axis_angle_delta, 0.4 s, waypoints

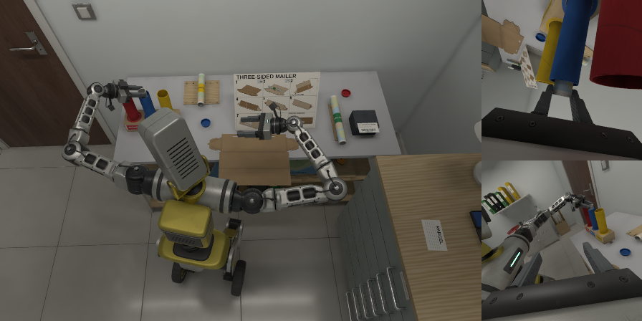R 339 -122 374, -9 97 -21, 97 4 -24, 80. L 517 396 264, 57 -66 -50, 76 65 0, 33. Base. Camera -441 -284 1508, 48 10 -87, 20 -98 0

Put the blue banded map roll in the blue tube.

right position: 0.0 0.0 0.0; rotation: 0.99 -0.12 0.09 0.2
left position: 0.0 0.0 -0.6; rotation: 0.68 0.72 -0.17 0.1; gripper: 3.1
base: 0.0 0.0 0.0
